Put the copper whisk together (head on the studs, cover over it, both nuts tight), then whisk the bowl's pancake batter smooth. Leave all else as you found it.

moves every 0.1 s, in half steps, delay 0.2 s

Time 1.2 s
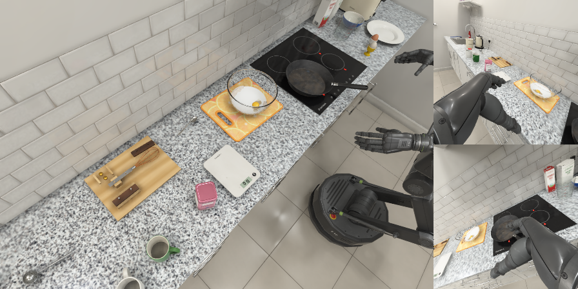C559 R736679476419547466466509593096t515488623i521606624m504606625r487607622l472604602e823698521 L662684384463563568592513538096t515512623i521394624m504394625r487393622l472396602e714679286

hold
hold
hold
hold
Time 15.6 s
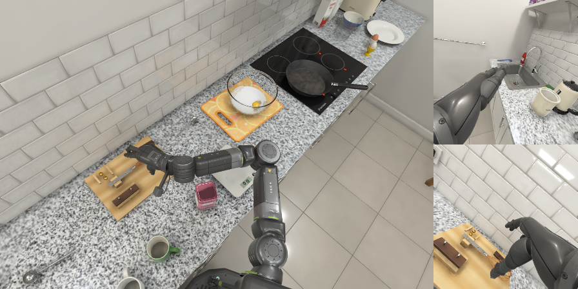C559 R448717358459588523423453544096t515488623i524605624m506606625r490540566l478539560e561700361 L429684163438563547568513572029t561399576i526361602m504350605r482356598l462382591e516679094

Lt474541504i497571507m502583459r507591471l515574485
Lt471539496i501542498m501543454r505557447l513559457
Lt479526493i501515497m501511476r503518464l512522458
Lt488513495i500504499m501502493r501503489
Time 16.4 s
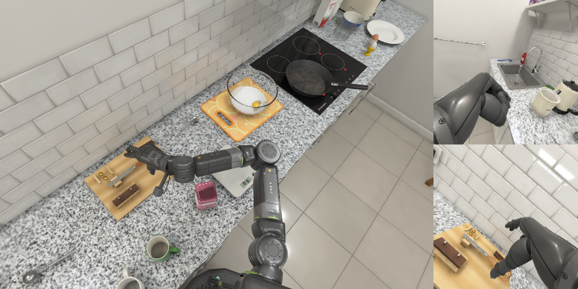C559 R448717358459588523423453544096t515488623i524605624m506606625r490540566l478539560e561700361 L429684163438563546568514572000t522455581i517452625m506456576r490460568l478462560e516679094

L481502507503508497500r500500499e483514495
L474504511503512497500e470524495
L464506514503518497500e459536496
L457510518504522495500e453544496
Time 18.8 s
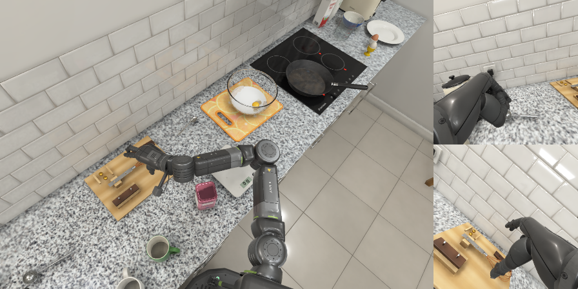C559 R447718359459588523423453544096t515488623i524605624m506606625r490540566l478539560e561699361 L388712261496581558572542445000t521456580i517453624m506456575r490460566l478462560e441708156

L523512593483522533500e492478579
L521508578487520529500e495480568
L519506565490516526500e499482556
L516504549491512520500e501486544
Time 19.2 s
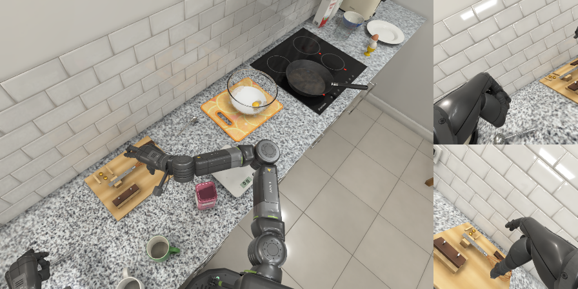C559 R447718359459588523423453544096t515488623i524605624m506606625r490540566l478539560e561699361 L391715282487586549550548428000t521456580i517453624m506456575r490460566l478462560e439704171

L513500533493508515500e502492532
L508500515497506510500e500494519
L503500503499502504500
L501498498
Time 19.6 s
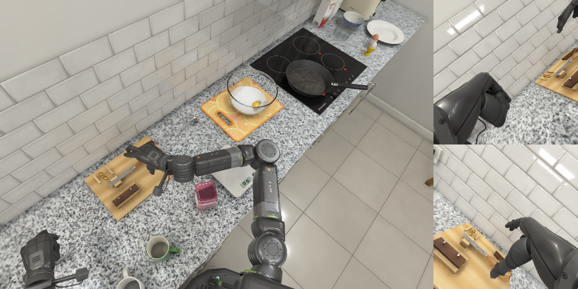C559 R447718359459588523423453544096t515488623i524605624m506606625r490540566l478539560e561699361 L394717291479587545538550422000t521456580i517453624m506456575r490460566l478462560e439702178

hold
hold
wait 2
L504496495
L504494495
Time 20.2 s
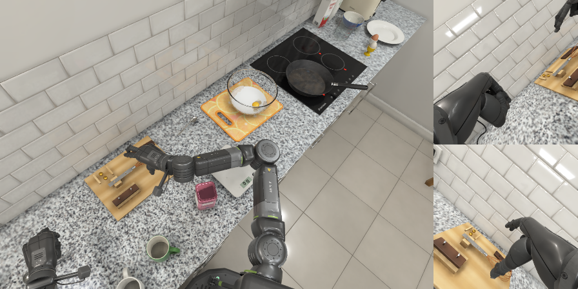C559 R447718359459588523423453544096t515488623i524605624m506606625r490540566l478539560e561699361 L394717291479587545537550422000t521456580i517453624m506456575r490460566l478462560e439701178

hold
L503496497
hold
hold
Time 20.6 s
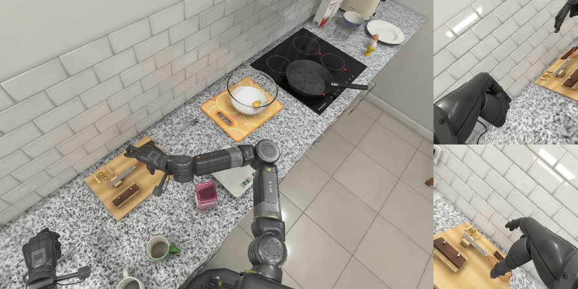C559 R447718359459588523423453544096t515488623i524605624m506606625r490540566l478539560e561699361 L394716291479587545537550422000t521456580i517453624m506456575r490460566l478462560e439701178

R486496510493508489500t500503501i500494501m500497500 L483500533
R472494523483516480500t500508501i500489501m500492500 L469508566
R459494529479518472500t500512501i500486500m500488500 L466538575
R461498532479518472500t500512500i500488500m500488500 L472570554
R462502528479518472500t500511500i500488500m500488500 L483592528502500501500
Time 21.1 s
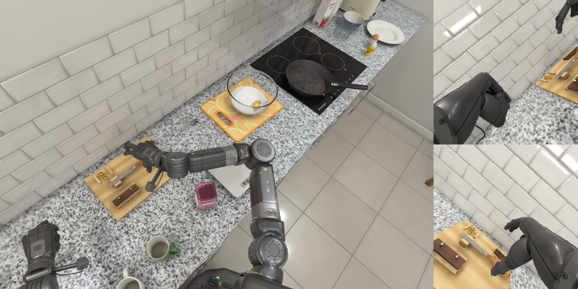C559 R443718362471594518423466553085t515496624i524593625m506598625r490540566l478539560e552697361 L390719301479587545537550421000t521456580i517453624m506456575r490460566l478462560e441702190

R465510525479520472500t500512500i500487500m500488500 L492592512
R471538520483518476500t500514500i500488500m500488500e431490487 L499564502
R476572517486514479500t500512500i500488500m500488500e449502488 L502526501
R483600515488512484500t500510500i500490500m500488500
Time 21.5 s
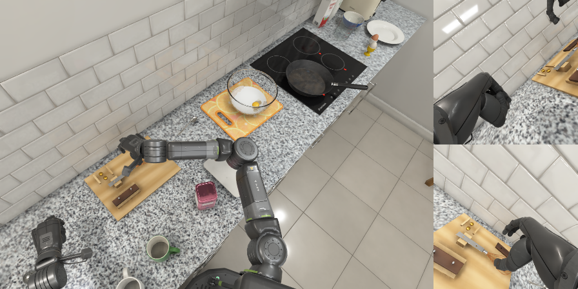C559 R437721367490599507426488566053t515511624i524577625m506582625r490540566l478539560e537695359 L387736305479587546537550422000t521456580i517453624m506456575r490460566l478462560e443712195

R488604511490508486500t500509500i500495500m500489500
R494572505t500508500i500497500m500495500
R498528499499502497500t500503500m500496500
Rt500499500m500499500
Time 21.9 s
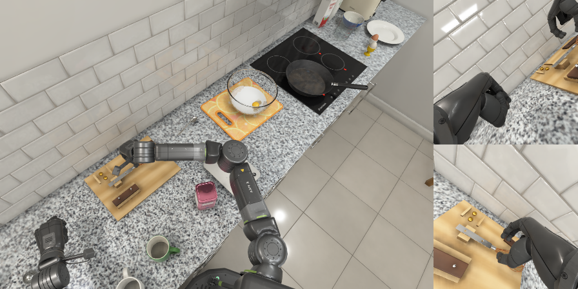C559 R434740370501600500429501570030t515524624i524568625m506569625r490540566l478539560e531699357 L387736306479587545537550422000t521456580i517453624m506456575r490460566l478462560e443712196

Rt500505499i499497499m500496499r500500499l501500499
Rt500502500i499500500m500499500r500501500l501500500
Rt500504499i500498499m500498499
Rt500499500i500501500m500501500
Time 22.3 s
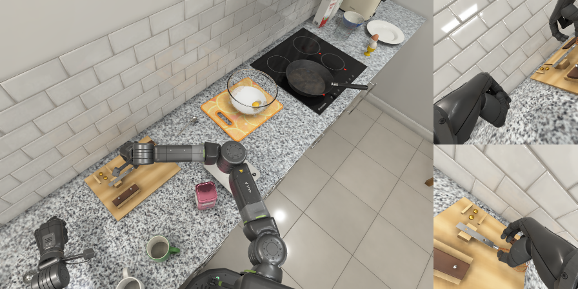C559 R434740370500600500429500571024t515527624i523566625m506566625r490540566l479539559e531699357 L387736305479586546537550422000t521456580i517453624m506456575r490460566l478462560e443712196

hold
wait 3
R504496495
R506494495
hold
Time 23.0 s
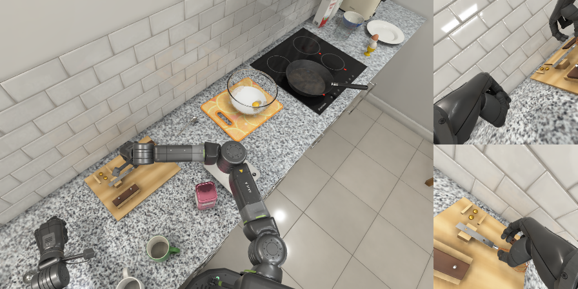C559 R434740370500600500429500571025t515526624i523567625m506567625r490541566l479539560e531699357 L387736305479587546537550422000t521456580i517453624m506456575r490460566l478462560e443712196

R503496497
hold
hold
R501514498
R499530497
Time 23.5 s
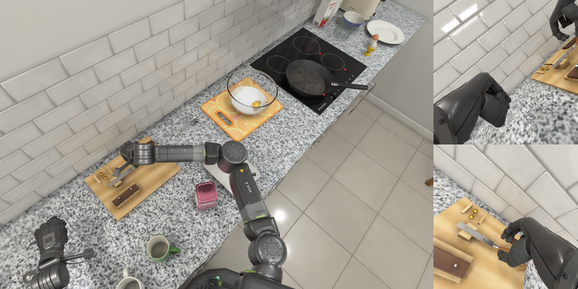C559 R435740369500600500429500571025t515526624i523567625m506567625r490541566l479539560e531699357 L387736305479587546537550422000t521456580i517453624m506456575r490460566l478462560e443712196

R499536497
R499528496
R501520496
R501516496
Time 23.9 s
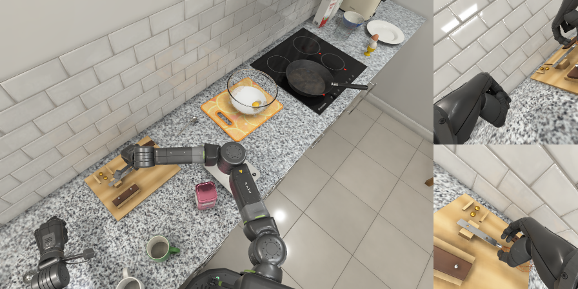C559 R434746369500600500429500571025t515526624i523567625m506567625r490541566l479539560e531701357 L387736305479587545537550422000t521456580i517453624m506456575r490460566l478462560e443712196

R501512498
R501510498
R501506496
R501502496500498500500
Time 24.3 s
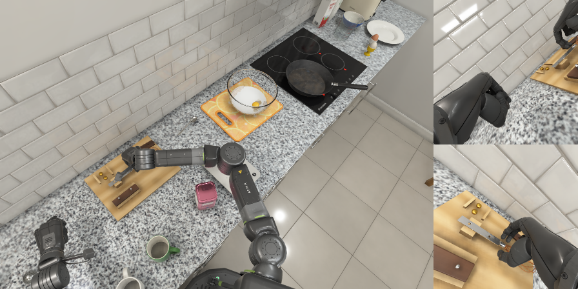C559 R434749369500600500429500571025t515526624i523567625m506567625r490541566l479539560e531702357 L387736305479587546537550422000t521456580i517453624m506456575r490460566l478462560e443712196

hold
hold
hold
Rt500504500i500497500m500496500
hold
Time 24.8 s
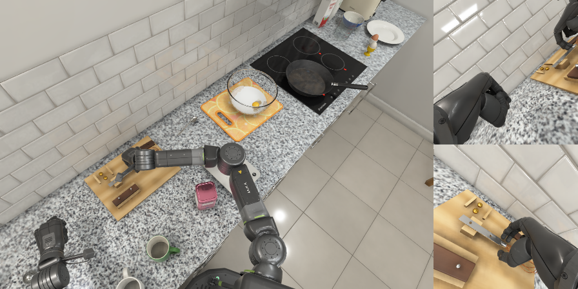C559 R434750369500600500429500570025t515526624i523567625m506567625r490541566l479539560e531703357 L387736305479587546537550422000t521456580i517453624m506456575r490460566l478462560e443712196

Rt500504500i500497500m500496500
Rt500503500i500497500m500496500
Rt500503500i500497500m500496500
Rt500503500i500496500m500496500
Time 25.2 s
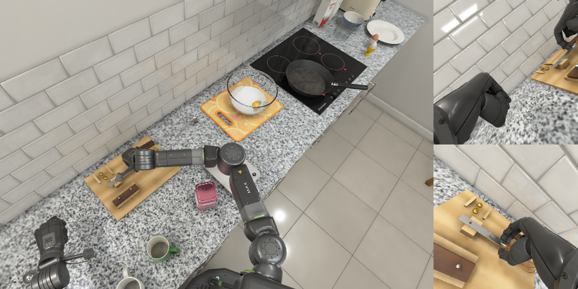C559 R434750369500600500429500570017t515531624i523563625m506562625r490541566l479539560e531703357 L387736305479587546537550422000t521456580i517453624m506456575r490460566l478462560e443712196

Rt500503500i500496500m500496500
Rt500503500i500496500m500496500
Rt500499500i500501500m500495500
Rt500503499i500499499m500499499
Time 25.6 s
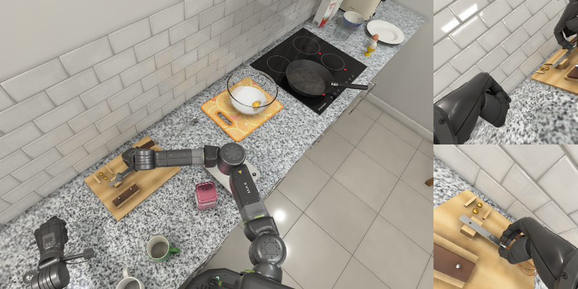C559 R434750369500600500429500570010t515533624i523560625m506557625r490541566l479539560e531702357 L387736305479587546537550422000t521456580i517453624m506456575r490460566l478462560e443712196

Rt501511496i499495498m500496497r500500498l500500498
Rt502520493i499491497m500493496r500500497
R501480496t502521493i499490497m499491496l500500497
R504452493t501519493r500500497
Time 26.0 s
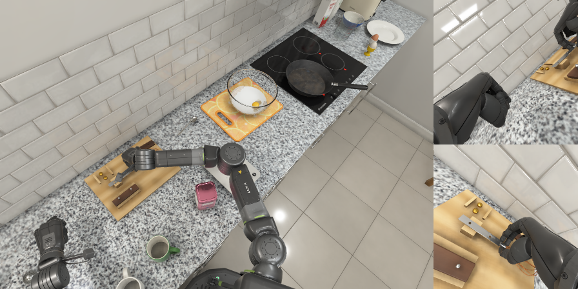C559 R434750369500600500429500570007t516535623i523559625m506557625r490541565l479539558e531703357 L387736305479587546537550422000t521456580i517453624m506456575r490460566l478462560e443712196

R512440476m499490495r500500497l501500498
R523456453l501501498e515480505
R531478434r500500497l500501498
R535490429
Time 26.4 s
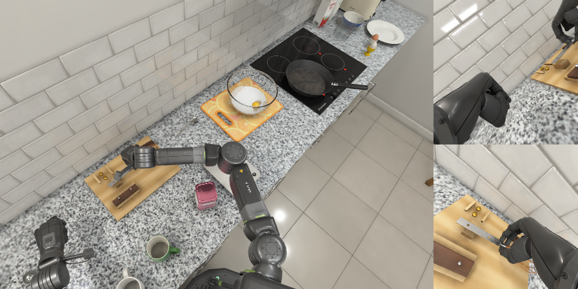C559 R436742365500600500429500570006t515536624i524558625m506557625r491540561l479540555e533700358 L387736305479586546537550422000t521456580i517453624m506456575r490460566l478462560e443712196

R531496436r499500497l500500498
R525502447
R518508464r500501498l500501498
R510514480
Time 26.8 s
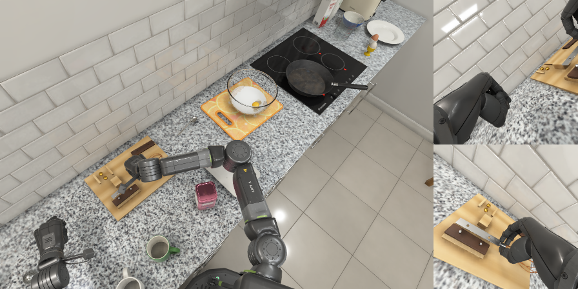C559 R442742353500600500429500570006t515536624i524558625m506557625r490540558l479540553e536699359 L387736305479586546537550422000t521456580i517453624m506456575r490460566l478462560e443712196

R505514491
R501508496r499501499l500501499
hold
hold
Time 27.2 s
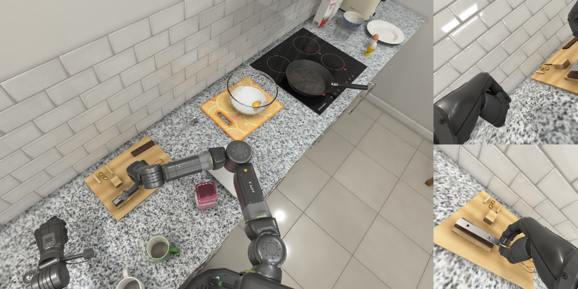C559 R443744351500600500429500570006t515536624i524558625m506557625r490542557l478542552e536700359 L387736305479587546537550422000t521456580i517453624m506456575r490460566l478462560e443712196

R501496498
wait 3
R501498498501504503500
R500500500503506505500
R500502500502506507500
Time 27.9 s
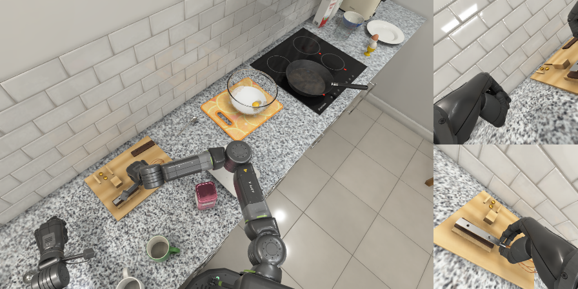C559 R443744351500600500429500571006t515536624i524558625m506557625r490542556l478542551e536700359 L387736305479587546537550422000t521456580i517453624m506456575r490460566l478462560e443712196

R499502502502506507500
hold
hold
hold
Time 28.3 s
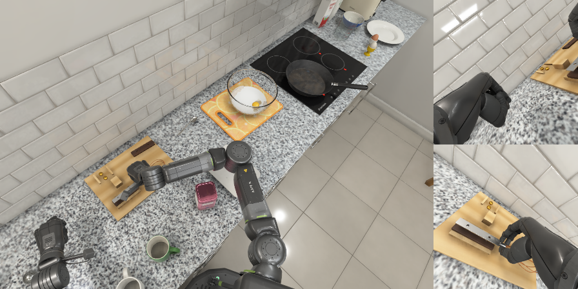C559 R442745352496600501432496573006t515536624i524558625m506557625r490542556l478542551e537701359 L387736305479587546537550422000t521456580i517453624m506456575r490460566l478462560e443712196

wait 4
R503496497498500499500
R503498497494500498500
R503498499494500498500
hold
hold
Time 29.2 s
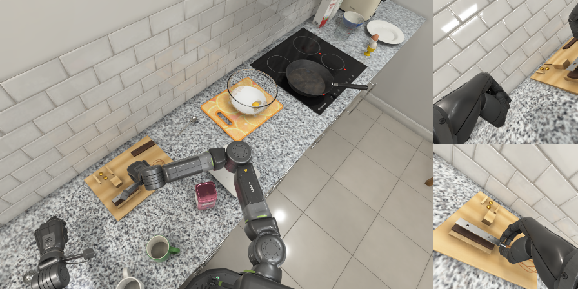C559 R442745352497600499432499573006t515536624i524558625m506557625r490542556l478542551e537701359 L387736305479587546537550422000t521456580i517453624m506456575r490460566l478462560e443712196

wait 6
R503500497
R503504497
R503508497
R501508498
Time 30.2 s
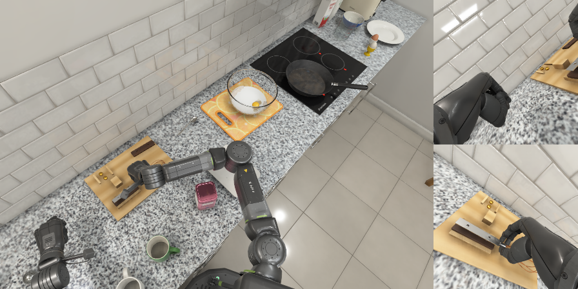C559 R443746352497600498432499573006t515536624i524558625m506557625r490542556l478542551e537701359 L387736305479587546537550422000t521456580i517453624m506456575r490460566l478462560e443712196

R501508498
R501508498t502518494r500501499
R501508496
R501508496
